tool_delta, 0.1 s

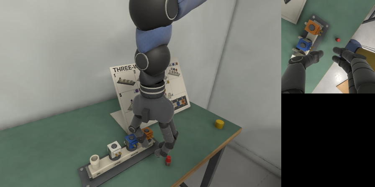R 43 332 315, 6 100 2, 89 -5 -45, 26, tips 0 -25 176, 15 24 178, -15 24 178. Base. Camera 439, 1 45 89, 100 -2 0

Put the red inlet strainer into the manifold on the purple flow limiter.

R523532520498501493499t500500500i500500500m500500500 B500500500
